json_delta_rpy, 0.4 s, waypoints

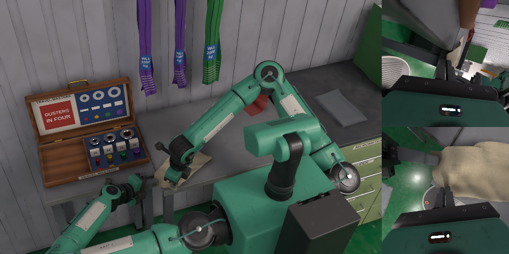R 386 185 19, 11 9 -99, 64 -77 1, 4. L 433 247 0, 32 -87 -37, 13 -34 93, 4. Base. Camera -528 554 1282, 65 -30 -70, -40 -92 3

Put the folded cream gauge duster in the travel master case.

{"right": {"rotation": {"roll": 0.0, "pitch": 0.0, "yaw": -0.1}, "grip": 0.00}, "left": {"position": {"x": 0.0, "y": -0.1, "z": -0.8}, "grip": 0.00}, "base": {"forward": 0.0, "left": 0.2, "turn_left": 0.0}}
